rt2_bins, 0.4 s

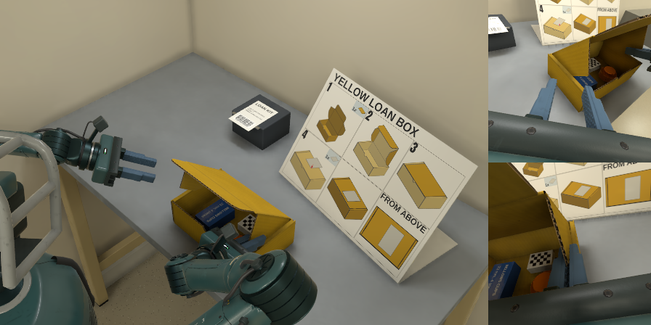R 496 -109 93, 94 0 -33, 0 -100 0, 3. L 446 179 135, 69 -61 -38, -68 -74 -5, 37. Base. Camera -74 -626 1006, 53 52 -67, 70 -71 0

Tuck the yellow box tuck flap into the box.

0 128 128 128 128 128 128 245 132 133 139 129 97 93 167 128 128 128
